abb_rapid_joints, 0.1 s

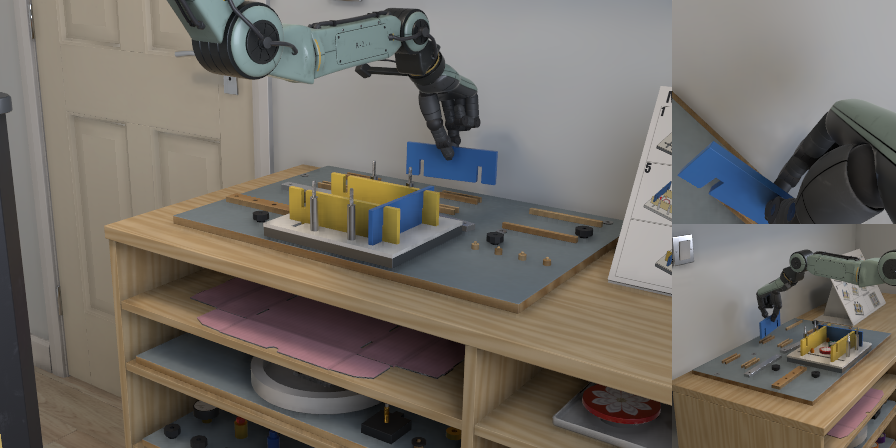R joints -3 30 63 -2 -50 -12, 805 48 115, 13 -15 -98, 97 22 9, 0, tips 20 45 148, 22 66 150, 8 53 79, -13 49 71. Torso joints 764. Base. Camera -442 -1012 495, 64 70 -31, 74 -68 0
MoveAbsJ [-3.5,30.4,63.4,-1.8,-50.5,-11.7], vmax, fine, tool0;
g_MoveTo 0.0;
Set_thumb [19.6,44.8,148.1];
Set_index [22.2,66.5,149.8];
Set_middle [8.4,52.7,78.7];
Set_ring [-13.2,49.3,71.0];
Set_torso [763.8];
Set_base [0.0,0.0,0.0];

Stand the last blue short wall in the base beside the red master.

MoveAbsJ [-1.4,25.8,74.5,8.4,-57.7,-25.9], vmax, fine, tool0;
g_MoveTo 0.2;
Set_thumb [20.6,55.7,144.7];
Set_index [23.9,55.5,145.8];
Set_middle [8.4,53.1,77.0];
Set_ring [-13.2,50.0,68.4];
